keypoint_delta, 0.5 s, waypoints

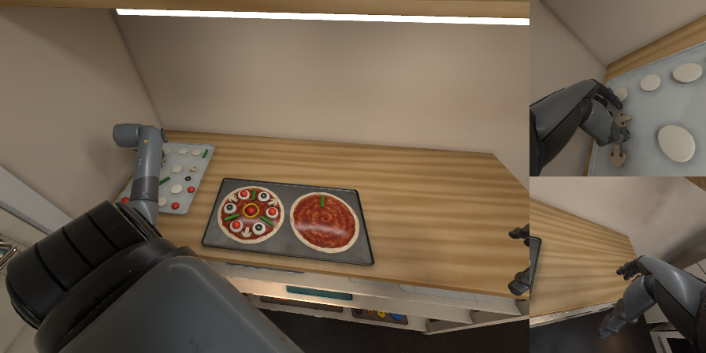R 446 359 129, 0 100 0, 71 0 71, 96, tips 17 -13 122, 29 106 123, 6 107 125, -18 107 121. L -432 572 614, 1 100 0, 34 0 -94, 24, tips 16 -18 124, 26 -74 125, 6 -44 74, -13 -40 67. Base. Head 38 48. Camera 1452, 0 74 67, 100 0 0

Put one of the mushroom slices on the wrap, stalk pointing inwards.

R499500501501500500501500500 L500502500496500508504500488t501492500i500507500m500500499r500500500 B500500500 E500500
